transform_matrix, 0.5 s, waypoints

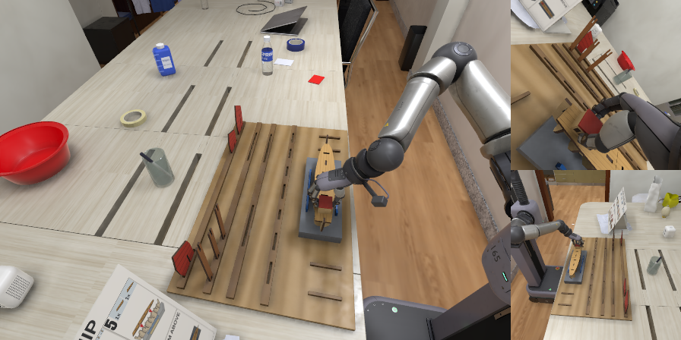R 434 -150 133, 2 -1 -100, 100 0 2, 29, tips 12 16 105, 20 57 106, 6 57 105, -8 36 48. Base. Camera 495 294 711, 17 -66 -73, -98 -20 -5
matrix: 0.004 1.000 0.020 0.434 1.000 -0.004 -0.015 -0.150 -0.015 0.020 -1.000 0.133; gripper: 0.029; thumb: 0.012 0.016 0.105; index: 0.020 0.057 0.106; middle: 0.006 0.057 0.105; ring: -0.008 0.036 0.048
base: 0.000 0.000 0.000

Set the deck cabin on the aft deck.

matrix: 0.004 1.000 0.020 0.433 1.000 -0.004 -0.015 -0.150 -0.014 0.020 -1.000 0.132; gripper: 0.036; thumb: 0.012 0.012 0.105; index: 0.020 0.061 0.106; middle: 0.006 0.062 0.105; ring: -0.008 0.035 0.049
